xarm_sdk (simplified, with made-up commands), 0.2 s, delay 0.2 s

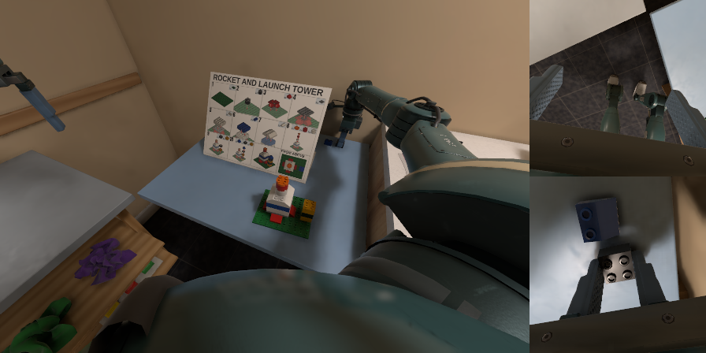R 483 -636 820, 0 1 -100, 58 -82 -1, 30. L 559 208 1086, 0 1 -100, 0 -100 -1, 110. Base. Head -30 46. Camera 99 -40 1254, 60 -35 -72, -50 -87 0
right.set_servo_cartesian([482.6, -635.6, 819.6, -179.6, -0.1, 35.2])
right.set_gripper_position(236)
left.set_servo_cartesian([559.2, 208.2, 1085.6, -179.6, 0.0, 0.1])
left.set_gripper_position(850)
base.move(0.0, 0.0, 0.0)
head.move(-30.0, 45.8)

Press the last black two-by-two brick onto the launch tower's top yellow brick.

right.set_servo_cartesian([441.3, -613.2, 844.6, -179.7, -0.4, 36.5])
right.set_gripper_position(155)
